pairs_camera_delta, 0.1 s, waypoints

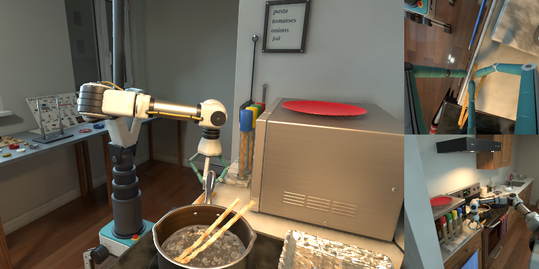R 15 204 928, -7 96 27, 78 22 -58, 20, tips 0 -17 165, 14 8 166, -14 8 166. Base. Camera 1384, 2 -96 -29

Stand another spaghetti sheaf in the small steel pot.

position x=+20 y=+13 z=-3 rotation rx=+0.4 ry=-3.3 rz=-2.0 grip=+4 thumb thumb_x=+0 thumb_y=-2 thumb_z=+2 index index_x=+3 index_y=+2 index_z=+2 middle middle_x=-3 middle_y=+1 middle_z=+2 | base forward=+0 left=+0 turn_left=+0.0
